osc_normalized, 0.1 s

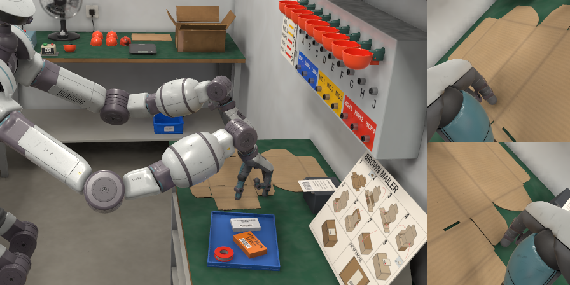R 933 -216 28, -14 -6 -99, 91 38 -15, 61, tips 22 3 153, 21 113 155, 9 55 93. L 935 112 31, -13 5 -99, -92 37 14, 60, tips 22 -3 153, 21 -112 155, 9 -54 93. Base. Camera 543 -1820 952, 14 90 -41, 99 -14 4

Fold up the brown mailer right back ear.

[0.000, 0.005, 0.001, 0.000, 0.000, 0.000, -0.03, 0.000, 0.000, 0.000, 0.000, 0.000, 0.000, 0.000, 0.000, 0.000, 0.000, 0.000, 0.000, 0.000, 0.000, 0.000, -0.01, 0.000, 0.000, 0.000, 0.000, 0.000, 0.000, 0.000, 0.000, 0.000, 0.000, 0.000, 0.000]
